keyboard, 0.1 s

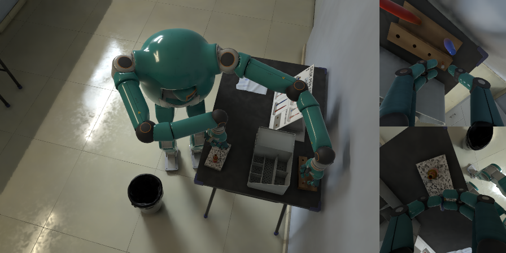R 91 1343 716, -1 100 -1, -80 0 61, 2, tips 0 -11 129, 12 8 130, -12 8 130. L 496 1368 554, 0 100 0, 33 0 -94, 20, tips 0 19 145, 12 -18 146, -12 -18 146. Base. Camera 2178, -2 85 52, 100 2 0

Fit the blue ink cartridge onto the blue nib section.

R> d5 r2 s7 k3 q2 l1 x2
